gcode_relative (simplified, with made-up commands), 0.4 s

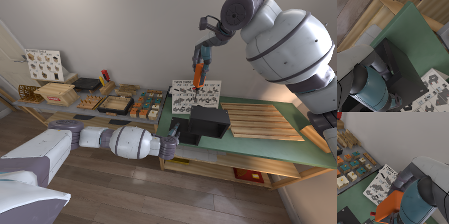R 654 -43 524, -1 2 -100, 94 34 0, 35, tips 10 28 152, 30 81 154, 6 87 154. L 603 31 137, 97 -24 0, 0 0 100, 10, tips 22 -37 155, 29 -67 154, 6 -67 153. Base. Camera 129 14 756, 70 12 -71, 17 -99 0

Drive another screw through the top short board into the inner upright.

T1 G91 G1 X0.3 Y0.9 Z-1.8 A0.0 B0.0 C0.0 S19.7
T1 M100 (thumb) -1.7 0.1 -0.1
T2 G91 G1 X-1.1 Y0.5 Z-0.6 A0.0 B0.0 C0.0 S0.0
